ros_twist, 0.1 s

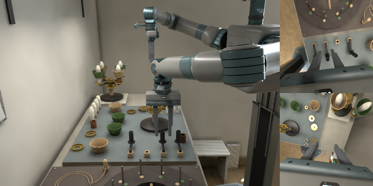R 461 -370 293, 0 1 -100, -11 -99 -1, 70. L 539 205 107, 1 5 -100, 98 -20 0, 40. Base. Camera 760 1056 564, -15 -94 -31, -99 16 -3

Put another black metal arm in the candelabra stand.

right_twist: {linear: {x: 0.000, y: 0.000, z: 0.000}, angular: {x: 0.00, y: 0.00, z: 0.00}}
right_gripper: {position: 0.070}
left_twist: {linear: {x: -0.002, y: 0.003, z: -0.039}, angular: {x: 0.00, y: 0.00, z: 0.00}}
left_gripper: {position: 0.040}
cmd_vel: {linear: {x: 0.000, y: 0.000}, angular: {z: 0.00}}
